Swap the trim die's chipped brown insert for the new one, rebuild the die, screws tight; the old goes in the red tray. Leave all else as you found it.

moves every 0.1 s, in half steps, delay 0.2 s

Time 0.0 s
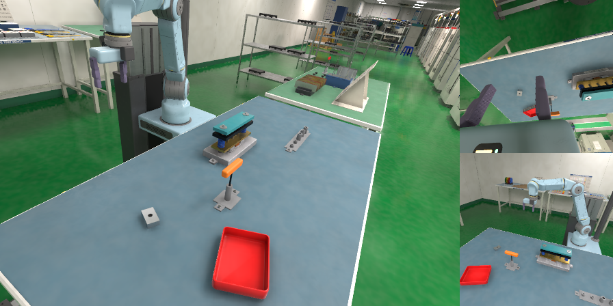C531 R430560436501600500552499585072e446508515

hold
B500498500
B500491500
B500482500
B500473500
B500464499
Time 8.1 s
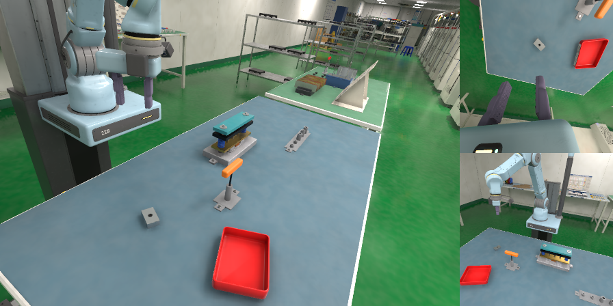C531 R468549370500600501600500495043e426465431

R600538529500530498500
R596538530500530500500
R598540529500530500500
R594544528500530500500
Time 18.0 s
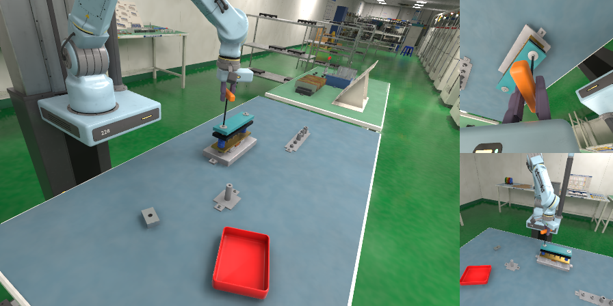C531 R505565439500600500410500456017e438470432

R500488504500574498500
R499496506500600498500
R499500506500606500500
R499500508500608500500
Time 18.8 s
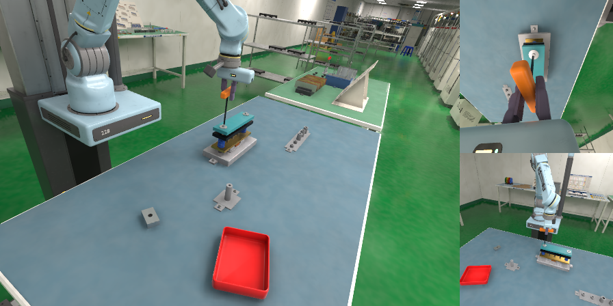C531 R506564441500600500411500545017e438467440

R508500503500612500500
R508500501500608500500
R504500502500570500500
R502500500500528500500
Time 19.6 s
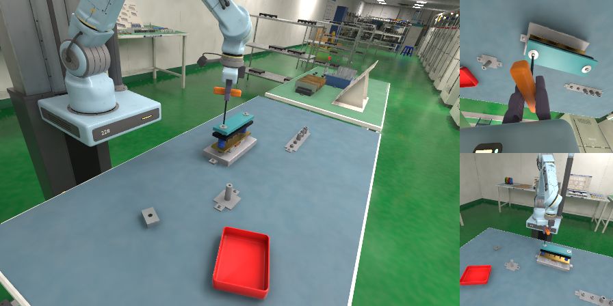C531 R508564442500600500505500600017e441466450

R508500497498594502500
R510500497500612502500
R505500493500616500500
R503500492500620500500
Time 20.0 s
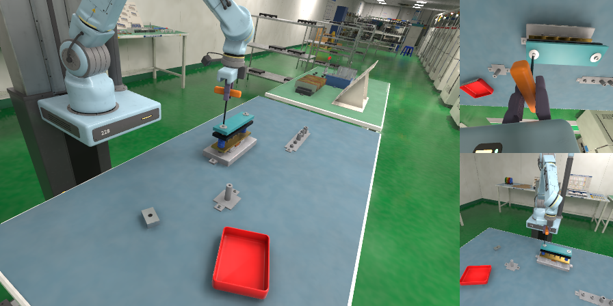C531 R509564442499600499538501592017e443467452

R501500492500618500500
R501500490500620500500
R499500492502620498500
R497500494502618498500e502500520
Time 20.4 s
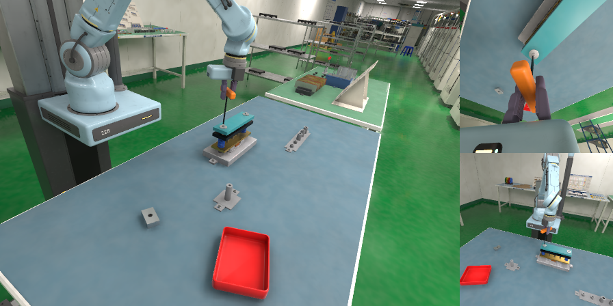C531 R509564440498600501595501530017e445467458

R495500492500618500500
R493500495500618500500
R492498497500620498500
R492498497500618498500
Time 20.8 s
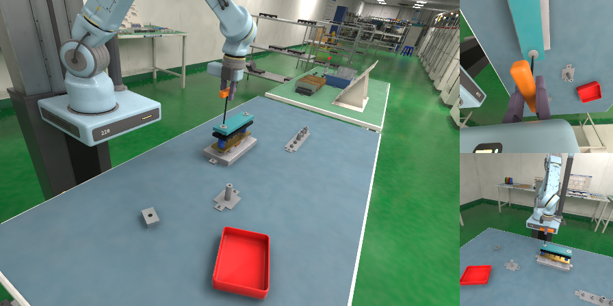C531 R509564438500600502583501445017e446468463

R492500499500612498500
R494502501500574500500
R498502500
R502508498500504500500
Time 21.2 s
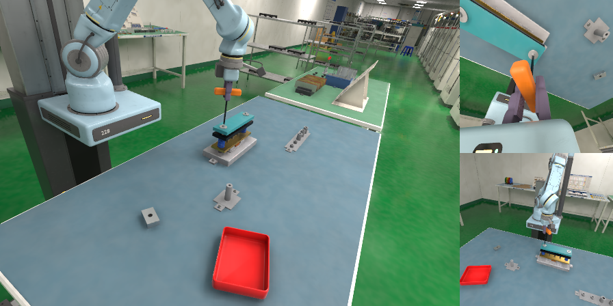C531 R507564438501600501509501400017e447468471

R500514500
hold
R500504500
hold
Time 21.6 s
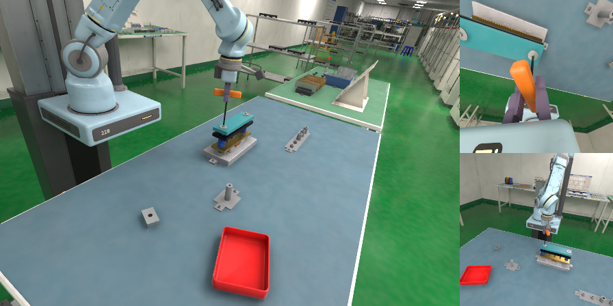C531 R507566438501600501497501400017e448469472

hold
R504504500500450500500
R508504501500400500500
R508504501500380502500
R508504503500382502500
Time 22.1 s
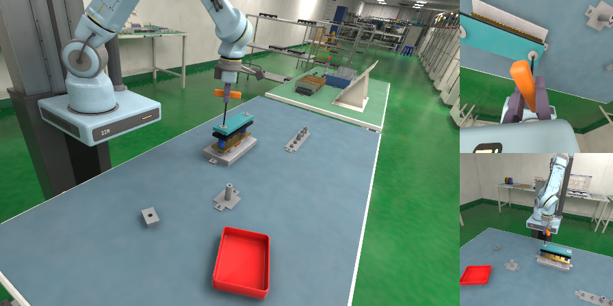C531 R507566438501600501510501401017e448469471

R507504505500378502500
R505504506500376502500
R503504508498380502500
R501504508498380502500
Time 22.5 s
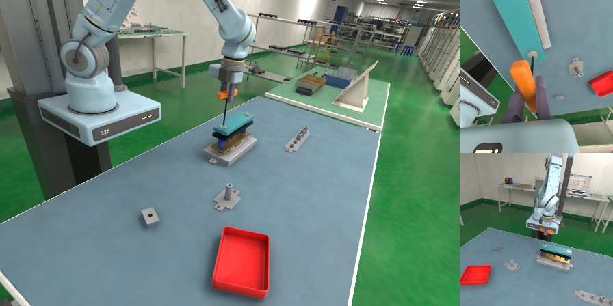C531 R509566438500600502584501446017e447468463

R499504508498380502500
R499504506500378502500
R497504506500380502500
R495504507498378500500
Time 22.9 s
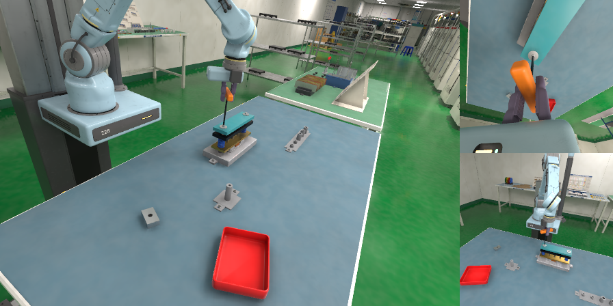C531 R510565440499600501595501531017e446468457

R492504505498380500500
R492504503498380500500
R492504501498380500500
R492504499498384500500
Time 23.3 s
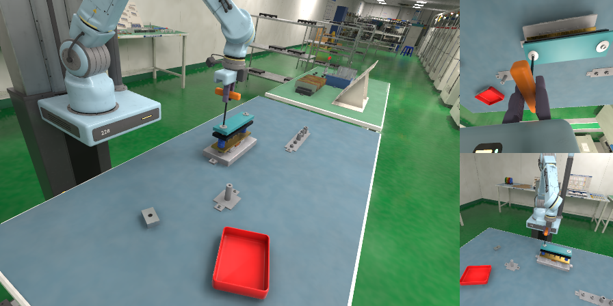C531 R509565442498600500536501593017e444468451

R494504497500386500500
R493504495500384500500
R495504494500384498500
R495504492498386498500
